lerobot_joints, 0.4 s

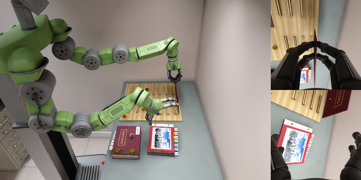R joints -5 -13 63 68 52 -102 28, 607 -64 185, 50 38 -78, 81 11 57, 126, tips 18 -93 134, 18 93 134, -18 93 134, -18 -92 134. L joints 3 57 26 17 144 113 -47, 739 222 206, 14 -2 -99, 98 -13 15, 0, tips 18 7 146, 18 -7 146, -18 -8 147, -18 7 146. Torso joints 682. Base. Camera 465 -847 904, 0 82 -57, 100 -5 -7
{"right_j1.pos": -5.2, "right_j2.pos": -12.8, "right_j3.pos": 63.5, "right_j4.pos": 68.4, "right_j5.pos": 51.7, "right_j6.pos": -102.3, "right_j7.pos": 27.6, "right_grip.pos": 100, "right_thumb_x.pos": 18.3, "right_thumb_y.pos": -92.7, "right_thumb_z.pos": 134.0, "right_index_x.pos": 18.4, "right_index_y.pos": 92.8, "right_index_z.pos": 134.1, "right_middle_x.pos": -18.4, "right_middle_y.pos": 92.8, "right_middle_z.pos": 134.1, "right_ring_x.pos": -18.4, "right_ring_y.pos": -92.3, "right_ring_z.pos": 134.3, "left_j1.pos": 2.7, "left_j2.pos": 57.5, "left_j3.pos": 26.3, "left_j4.pos": 17.1, "left_j5.pos": 144.4, "left_j6.pos": 113.0, "left_j7.pos": -46.9, "left_grip.pos": 0, "left_thumb_x.pos": 18.3, "left_thumb_y.pos": 6.9, "left_thumb_z.pos": 146.1, "left_index_x.pos": 18.4, "left_index_y.pos": -7.4, "left_index_z.pos": 146.0, "left_middle_x.pos": -18.4, "left_middle_y.pos": -7.6, "left_middle_z.pos": 146.6, "left_ring_x.pos": -18.4, "left_ring_y.pos": 6.9, "left_ring_z.pos": 145.8, "t1.pos": 682.2, "forward.pos": 0.0, "left.pos": 0.0, "turn_left.pos": 0.0}

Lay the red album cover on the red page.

{"right_j1.pos": 4.6, "right_j2.pos": -18.7, "right_j3.pos": 60.2, "right_j4.pos": 73.9, "right_j5.pos": 67.5, "right_j6.pos": -88.9, "right_j7.pos": -1.5, "right_grip.pos": 100, "right_thumb_x.pos": 18.3, "right_thumb_y.pos": -92.7, "right_thumb_z.pos": 134.0, "right_index_x.pos": 18.4, "right_index_y.pos": 93.6, "right_index_z.pos": 134.1, "right_middle_x.pos": -18.4, "right_middle_y.pos": 93.1, "right_middle_z.pos": 133.9, "right_ring_x.pos": -18.4, "right_ring_y.pos": -93.1, "right_ring_z.pos": 133.7, "left_j1.pos": 2.2, "left_j2.pos": 63.1, "left_j3.pos": 28.7, "left_j4.pos": 17.4, "left_j5.pos": 136.6, "left_j6.pos": 126.4, "left_j7.pos": -52.6, "left_grip.pos": 0, "left_thumb_x.pos": 18.3, "left_thumb_y.pos": -6.2, "left_thumb_z.pos": 139.3, "left_index_x.pos": 18.4, "left_index_y.pos": 10.8, "left_index_z.pos": 137.0, "left_middle_x.pos": -18.4, "left_middle_y.pos": 12.1, "left_middle_z.pos": 135.8, "left_ring_x.pos": -18.4, "left_ring_y.pos": -11.1, "left_ring_z.pos": 136.8, "t1.pos": 684.9, "forward.pos": 0.0, "left.pos": 0.0, "turn_left.pos": 0.0}
